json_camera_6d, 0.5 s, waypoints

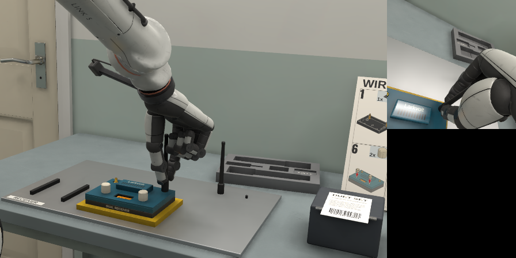R -54 88 962, -12 95 28, 60 -16 79, 0, tips 21 55 176, 23 80 178, 9 64 89, -15 61 79, -31 60 72. Base. Camera 396, 4 -97 -24
{"arm": {"position": [-0.054, 0.088, 0.962], "rotation": [-0.793, -0.256, 0.553, 0.599, -0.156, 0.786], "gripper": 0.000, "thumb": [0.021, 0.055, 0.176], "index": [0.023, 0.080, 0.178], "middle": [0.009, 0.064, 0.089], "ring": [-0.015, 0.061, 0.079], "little": [-0.031, 0.060, 0.072]}, "base": [0.000, 0.000, 0.000]}

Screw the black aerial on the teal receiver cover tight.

{"arm": {"position": [-0.055, 0.090, 0.962], "rotation": [-0.509, -0.294, 0.809, 0.856, -0.082, 0.510], "gripper": 0.000, "thumb": [0.027, 0.072, 0.170], "index": [0.026, 0.063, 0.172], "middle": [0.009, 0.064, 0.090], "ring": [-0.015, 0.061, 0.079], "little": [-0.031, 0.059, 0.072]}, "base": [0.000, 0.000, 0.000]}
